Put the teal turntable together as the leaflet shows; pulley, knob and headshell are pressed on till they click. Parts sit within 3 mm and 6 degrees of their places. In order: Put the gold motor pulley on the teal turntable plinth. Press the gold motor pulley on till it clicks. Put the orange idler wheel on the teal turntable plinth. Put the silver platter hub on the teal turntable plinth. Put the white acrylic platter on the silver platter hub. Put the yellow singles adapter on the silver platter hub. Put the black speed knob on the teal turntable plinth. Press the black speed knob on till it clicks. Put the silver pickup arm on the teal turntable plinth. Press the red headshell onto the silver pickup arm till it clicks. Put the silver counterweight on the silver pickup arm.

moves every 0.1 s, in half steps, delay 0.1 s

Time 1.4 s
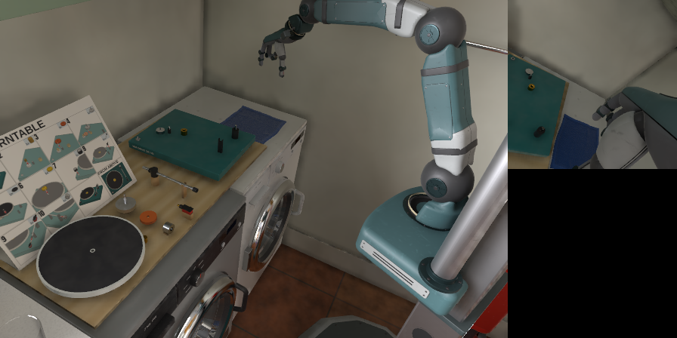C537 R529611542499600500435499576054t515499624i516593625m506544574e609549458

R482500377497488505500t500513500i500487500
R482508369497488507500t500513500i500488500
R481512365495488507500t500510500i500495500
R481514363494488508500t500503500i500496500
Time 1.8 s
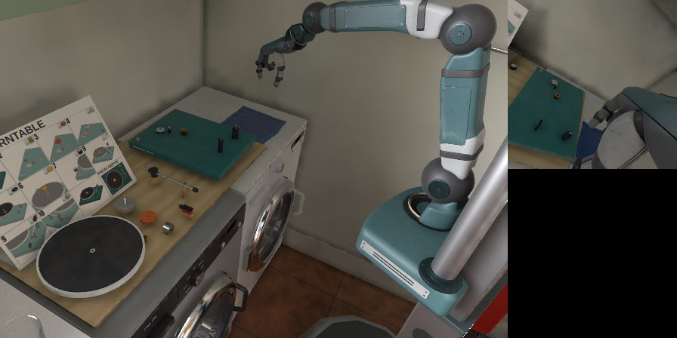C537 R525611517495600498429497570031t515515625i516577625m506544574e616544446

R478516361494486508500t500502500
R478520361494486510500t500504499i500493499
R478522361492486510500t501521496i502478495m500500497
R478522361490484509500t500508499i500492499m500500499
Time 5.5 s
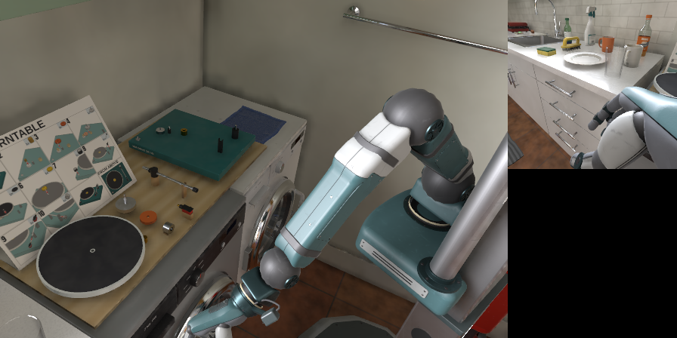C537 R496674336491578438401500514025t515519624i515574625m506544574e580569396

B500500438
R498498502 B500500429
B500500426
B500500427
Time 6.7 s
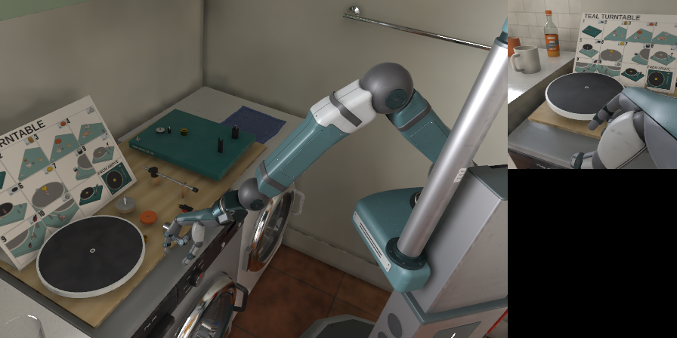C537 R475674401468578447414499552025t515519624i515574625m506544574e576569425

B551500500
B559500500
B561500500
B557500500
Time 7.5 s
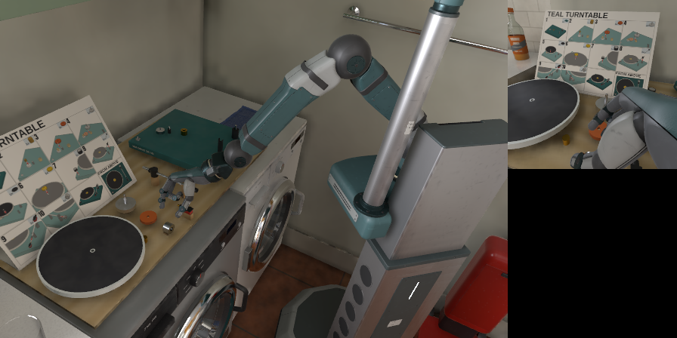C537 R465674440468578447414500552025t515519624i515574625m506544574e566569462

hold
hold
hold
hold
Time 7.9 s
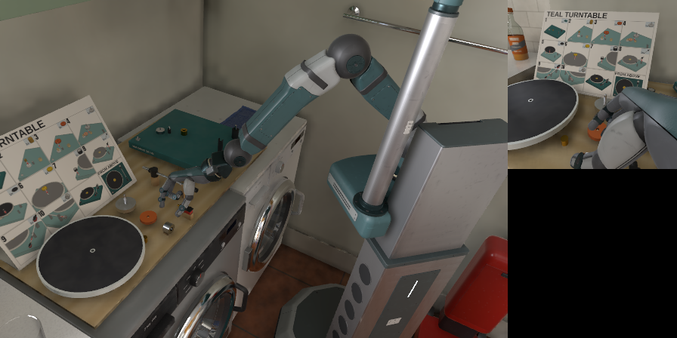C537 R465674440468578447414500552025t515519624i515574625m506544574e565569464

hold
R498500498
R483500498
R466504495
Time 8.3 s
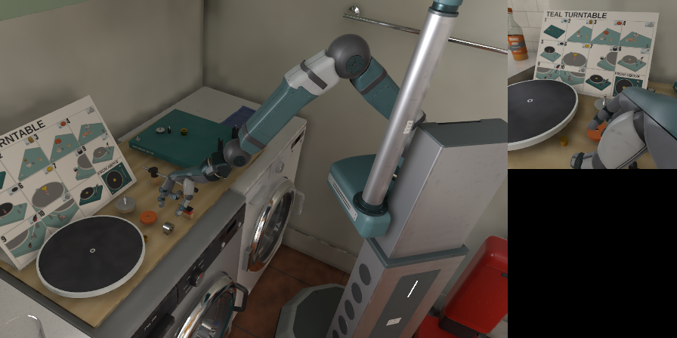C537 R464674440468578447414500552025t515519624i515574625m506544574e565569464

R451526491
R444552488
R454560488
R473548490
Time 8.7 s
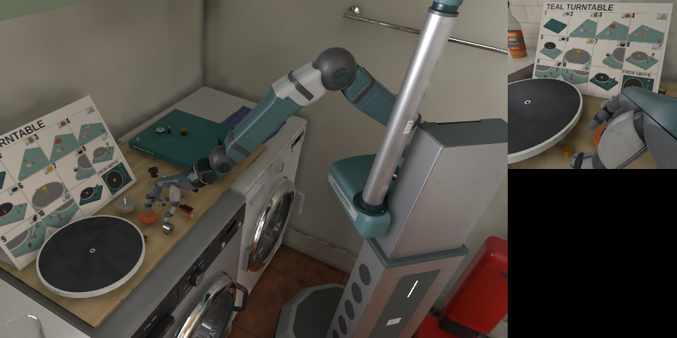C537 R454681438468578447414500551025t515519624i515574625m506544574e559577463

R490526494
hold
R500500502500500500500
hold
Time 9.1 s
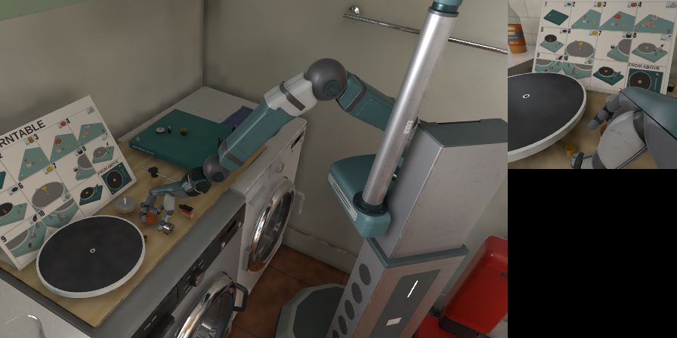C537 R452686436468578446414500551025t515519624i515574625m506544574e555583462

hold
R494514491t500506500i500496500
R490528482498498500500
R486536474t500506500
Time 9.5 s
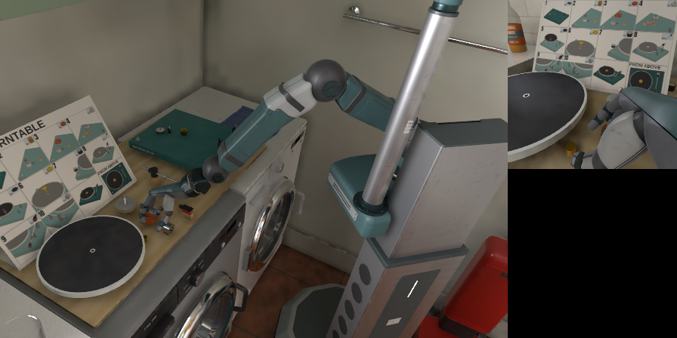C537 R451687435468578446414500551021t515522624i515572625m506544574e555584461

R486534476500496502500t500504500i500496500
R490526482
R493518487i500497500
R496508493t500505499i500496500
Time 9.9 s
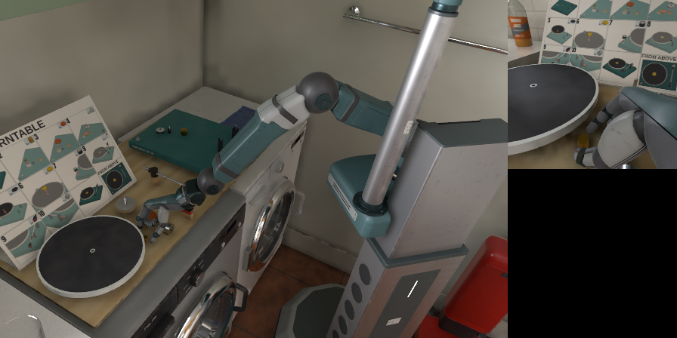C537 R449694431469578445413500549014t516527625i515568625m506544574e551591459

R500504498t501518495i502484496m500500497
R500500500500500500500t500506499i500495499m500500499
Rt499494501i499504501m500500501
Rt499494501i499504501
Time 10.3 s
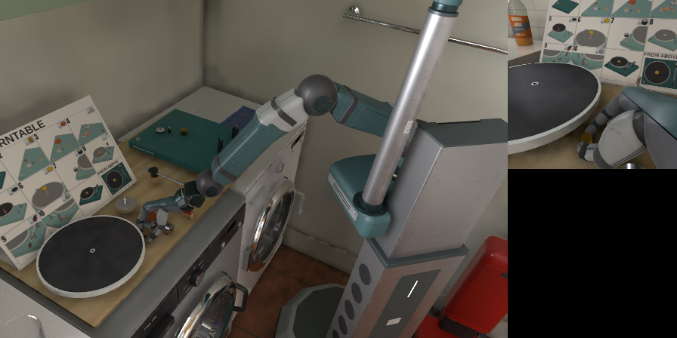C537 R449694430469578445413500549004t516534623i516562624m506544573e551592459

Rt500503499i500496499m500500499
Rt501512497i501489497m500500497
Rt500501501i500500501m500500501
Rt500498501i500502501m500500502
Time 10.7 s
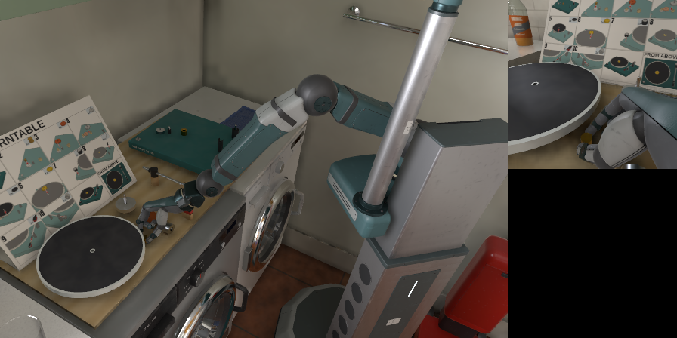C537 R449694430469578445413500549003t515534623i516561624m506544572e551592459

Rt501504499i501495499m500500499
Rt501513496i502487496m500500497
Rt501514496i502486496m500500497
Rt501513496m500500497
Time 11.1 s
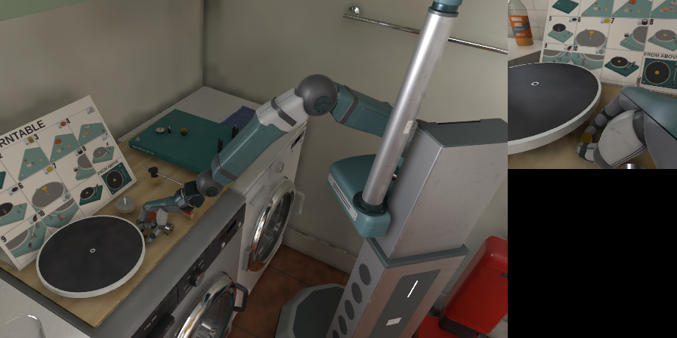C537 R449694430469578445413500549002t515535623i516560625m507543571e551592459

Ri502488496m500500497
Rt501511497i501489496m500500497
Rt501507498i501494498m500500497
R502498502t501504499i501496499m500500497
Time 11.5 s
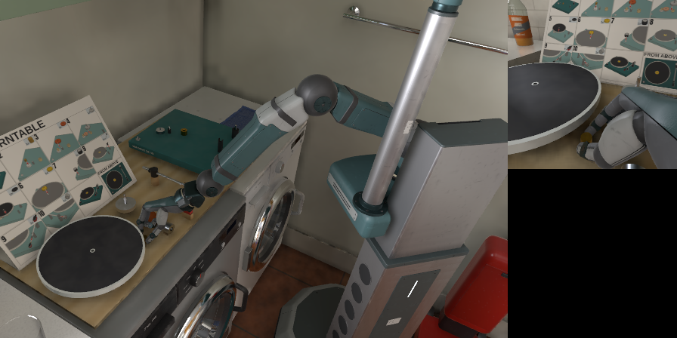C537 R449694430469578445413500549002t515535624i516560625m507544568e551592459

R506484509500502500500t501505499i501496499m500500497
R511466520
R511448532500504500500i500495499m500501498
R510434543500506500500
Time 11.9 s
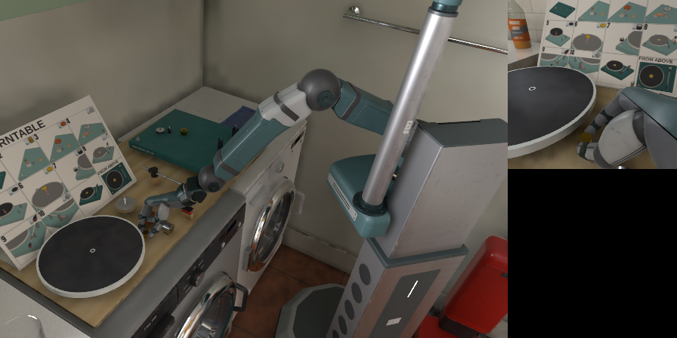C537 R450690433468578446413500550003t515534624i516561625m507544565e552589460

R501434566500510500500
R492440592500516500500t500506498i501493498
R487452614500518500500
R485462622500520500500
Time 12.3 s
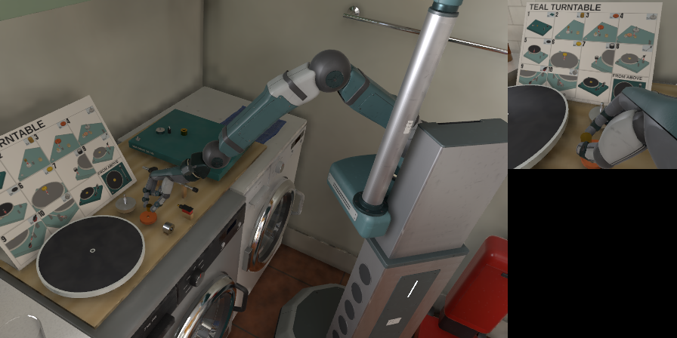C537 R449677448464578448418500557003t515535624i516561625m507545564e557579466

R484470627500520500500
R483474631500520500500
R483478633500520500500
R483484633500520500500
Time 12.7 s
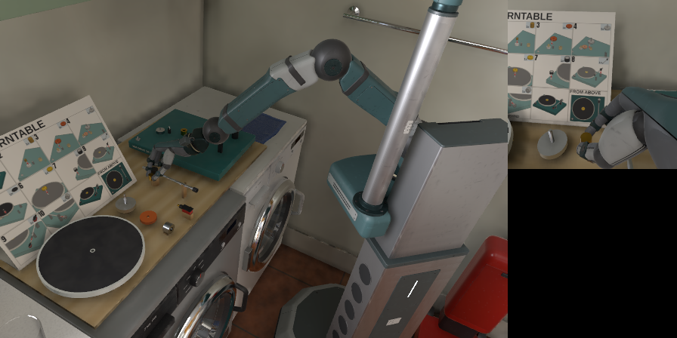C537 R446671474457578454427500568003t515535624i516561625m507545564e559576476

R483488633500520500500t501507499i501493498
R484490635500520500500
R486492635500520500500
R486494635500520500500t501506498
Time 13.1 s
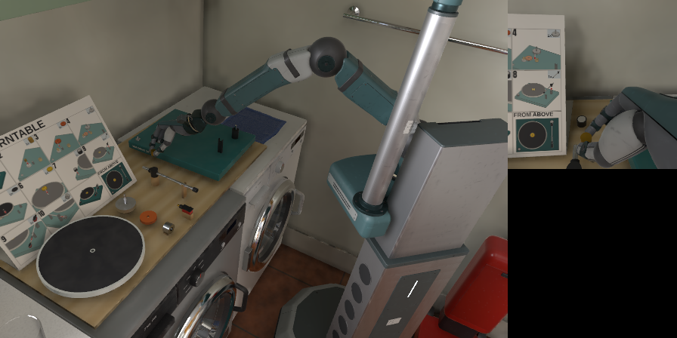C537 R442669501451578460437500578003t515535624i516561625m507545564e558578486

R484496635500518500500t501507498
R484500635500518500500t501508497i501492497
R486506635500518500500t501509497i502490497m500500499
R485510633500516502500t501511496i502489496
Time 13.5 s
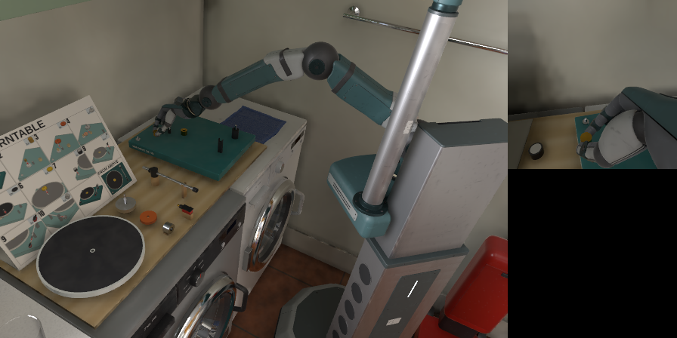C537 R438668528447578467448501585003t515535624i516560625m507545563e557585496

R486516620502514502500t501513496i502488496
R488524601500512502500t501514495i502486495
R494528571500508500500
R499528539500504500500i502486495
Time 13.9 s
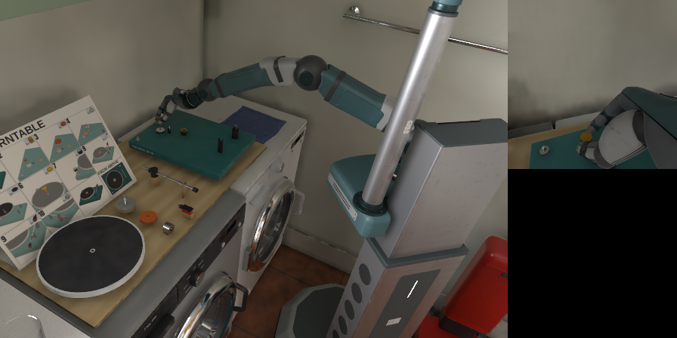C537 R435673552444578473457500590002t515536624i516560625m507545563e554601507

R502518516t501512496i502487496
Rt501508498i501492498
R500500502500500502500t501505499i501494499
Ri501493498
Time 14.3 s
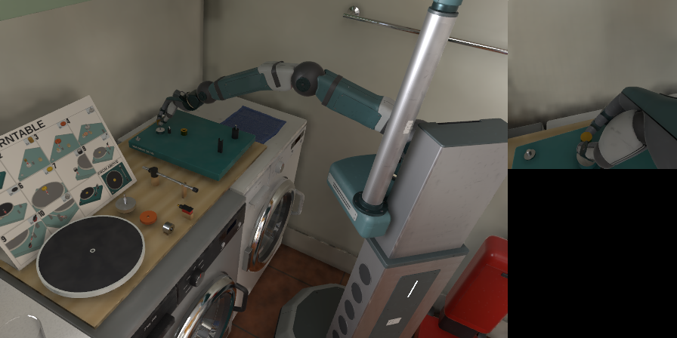C537 R435676554443578473458500591003t515535624i515561625m507545563e554603508

Rm500500501
hold
R504508499
R508518498
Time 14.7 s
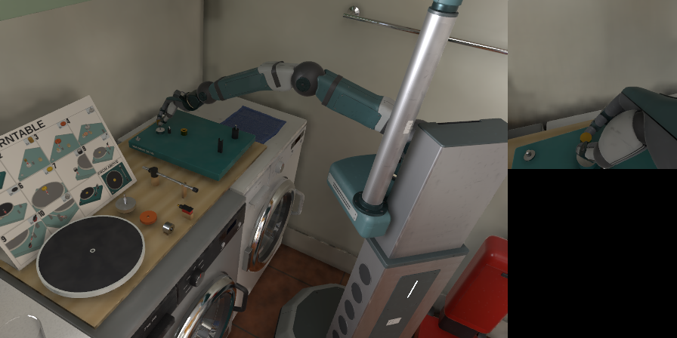C537 R435676554443578474458500591003t515534624i516560625m507545563e554603508

R506526499
R502524500
R500518500
hold
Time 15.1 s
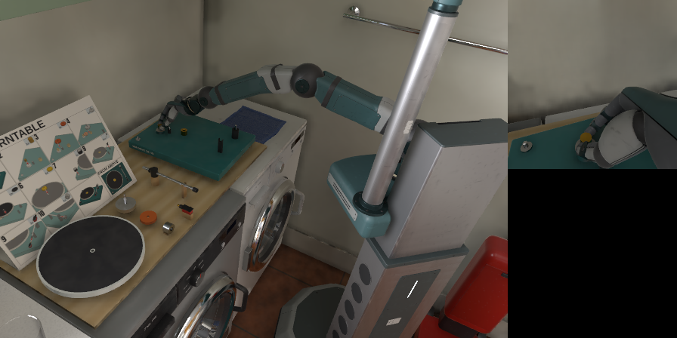C537 R436681553443578474458500591003t515534624i516560625m507545563e553605508

hold
Rt500506498i501495498
Rt500503499i500498499
Rt500499500i500501500
Rt500497500i500503500
Rt500495500i500504500
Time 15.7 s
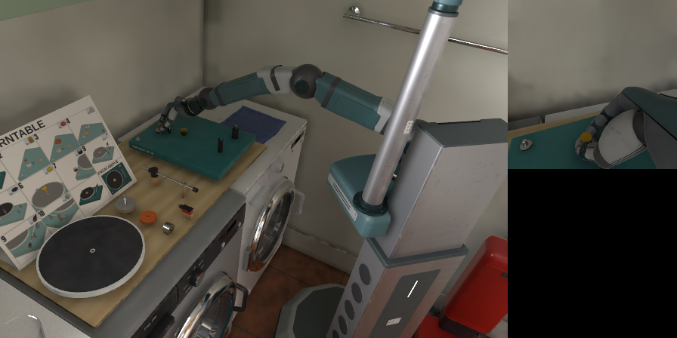C537 R436681553443578474458500591005t515534624i516561625m507545563e553605508

Rt500494500i500505500m500500502
Rt500496500i500503500m500500504
Rm500500506
Rm499500506
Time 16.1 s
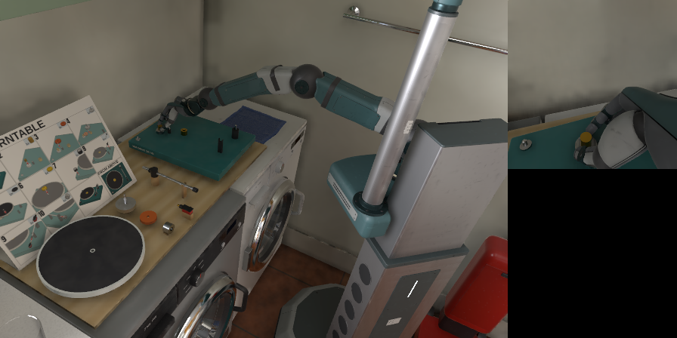C537 R436681553443578474458500591013t515528624i516566625m507544565e553606508

R500496500m499501504
R502492500m500500502
R502482500502498498500m500500502
R502474498505494495500
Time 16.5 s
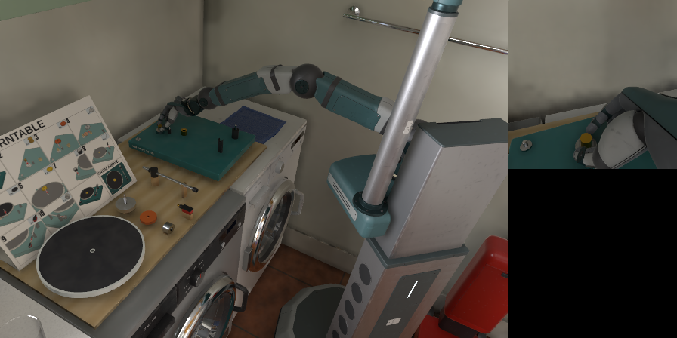C537 R436680553443578474458500591013t515527624i516566625m506545571e553605508

R501476496512484483500m500500502
R502486491520472473500
R504494489525464466500m500499501
R505496487525460466500m500499501
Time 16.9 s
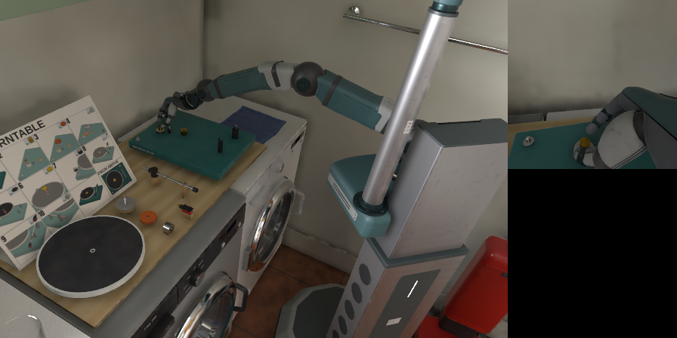C537 R437677553454585475448498586013t515527624i516566625m506544573e553604508

R506500488521464468500
R502504491517470476500
R501514494511480483500
R499520496
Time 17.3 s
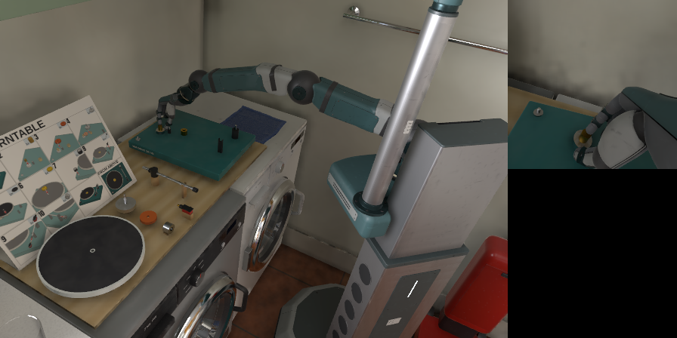C537 R439677551480596481428499570013t515527624i516566625m506543574e552611508

R499528496i499500501
R497538497i499501501
R499542494
R500548492497500497500
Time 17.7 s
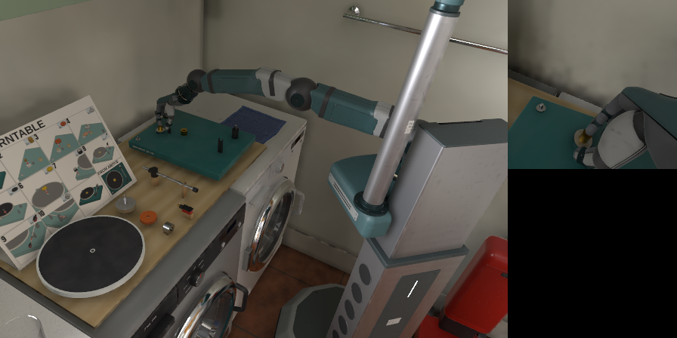C537 R438678551482597483425498566011t515527624i516563624m506543574e551616508

R500550492i499505502
R502548491i499506502
R504534491i499508503
R506518490i498509503
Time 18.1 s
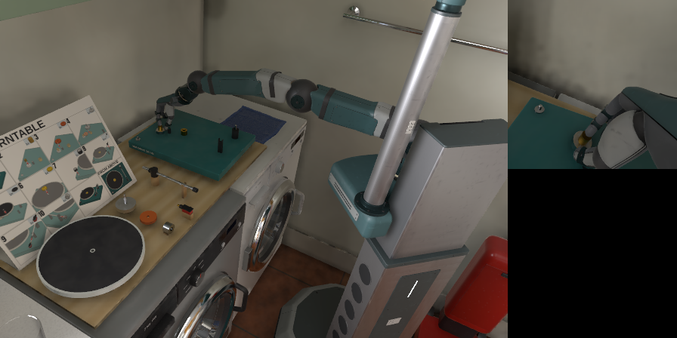C537 R438678551481597484425496566010t515527624i516561624m506543574e551617508

R506504492i498510503
R505494495
R502494498i499508501
Ri499504500
